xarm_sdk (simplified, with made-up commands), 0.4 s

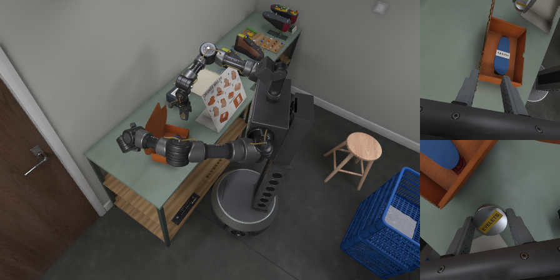R 542 -116 113, 0 -1 -100, 80 -60 0, 50. L 653 236 250, -10 -64 -76, -99 4 10, 36. Base. Camera 195 1020 1443, 8 -59 -80, -97 -22 6
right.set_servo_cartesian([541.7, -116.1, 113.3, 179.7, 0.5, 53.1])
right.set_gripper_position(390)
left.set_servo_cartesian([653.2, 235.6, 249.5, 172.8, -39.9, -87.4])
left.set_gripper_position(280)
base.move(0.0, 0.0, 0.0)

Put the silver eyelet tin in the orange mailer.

right.set_servo_cartesian([550.7, -10.5, 118.9, 179.8, 0.4, 56.3])
right.set_gripper_position(347)
left.set_servo_cartesian([652.9, 235.7, 249.8, 172.8, -39.9, -87.4])
